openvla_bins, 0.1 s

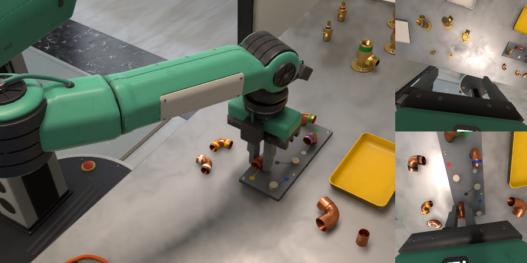R 110 49 900, 4 73 69, 80 39 -46, 16. L 264 -355 1004, 5 73 69, -52 60 -60, 110. Camera 688, -5 -73 -69

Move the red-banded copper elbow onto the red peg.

128 126 125 128 128 128 1 128 128 128 128 128 128 255
